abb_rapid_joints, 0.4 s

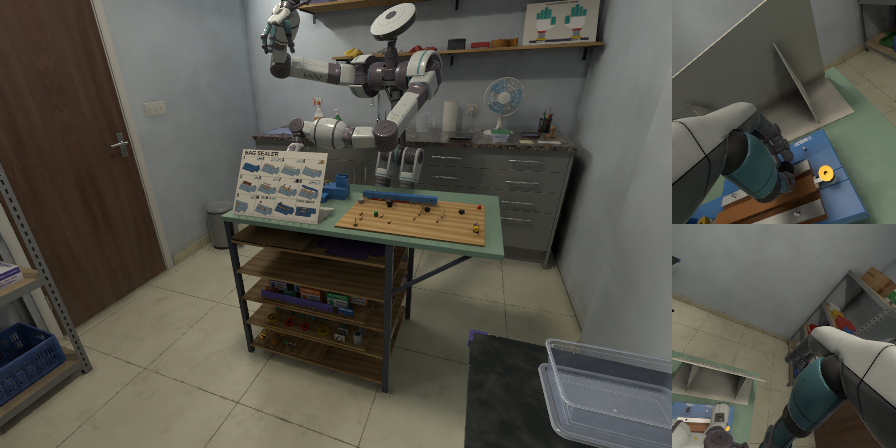R joints 113 47 -57 104 -104 106 -131, 649 -221 1495, 0 0 -100, 100 0 0, 119, tips 21 -14 152, 30 130 154, 6 130 155. L joints 70 3 -76 83 19 -103 94, 699 -174 915, 0 2 -100, -89 -46 -1, 15, tips 21 -41 153, 33 -77 154, 9 -77 154. Torso joints 544. Base. Camera 1834 1043 1395, -70 -58 -41, -63 78 -4
T_ROB_R: MoveAbsJ [113.2,47.4,-56.9,103.9,-104.4,106.3,-130.6], vmax, fine, tool0;
T_ROB_R: g_MoveTo 119.0;
T_ROB_R: Set_thumb [21.3,-13.6,151.9];
T_ROB_R: Set_index [30.0,129.6,153.6];
T_ROB_R: Set_middle [5.7,130.3,154.5];
T_ROB_L: MoveAbsJ [70.0,3.1,-75.8,82.9,18.7,-102.5,94.4], vmax, fine, tool0;
T_ROB_L: g_MoveTo 14.9;
T_ROB_L: Set_thumb [20.8,-41.5,152.8];
T_ROB_L: Set_index [33.3,-76.9,154.3];
T_ROB_L: Set_middle [8.9,-76.7,154.0];
Set_torso [544.2];
Set_base [0.0,0.0,0.0];

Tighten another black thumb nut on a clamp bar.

T_ROB_R: MoveAbsJ [113.1,47.4,-57.0,103.9,-104.4,106.2,-130.7], vmax, fine, tool0;
T_ROB_R: Set_thumb [21.2,-13.5,151.9];
T_ROB_L: MoveAbsJ [73.4,13.8,-79.8,91.0,29.2,-74.8,62.7], vmax, fine, tool0;
T_ROB_L: g_MoveTo 0.0;
T_ROB_L: Set_thumb [22.3,-54.7,148.8];
T_ROB_L: Set_index [32.3,-70.5,152.5];
T_ROB_L: Set_middle [8.7,-71.0,151.9];
Set_base [0.1,0.0,0.0];
